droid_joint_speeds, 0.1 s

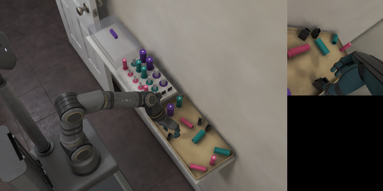R joints -1 0 -10 123 -46 45 87, 425 -141 71, 0 0 -100, 40 -91 0, 28, tips 13 19 105, 18 60 106, 3 60 106. Torso joints 478. Base. Camera 12 -651 1347, 28 48 -83, 83 -56 -4

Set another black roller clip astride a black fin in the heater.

[0.00, 0.00, 0.00, -0.01, 0.03, 0.02, 0.00, 0.65, 0.000, 0.000, 0.000, 0.000, 0.000, 0.000, 0.000, 0.000, 0.000, 0.000, 0.000, 0.000, 0.00]
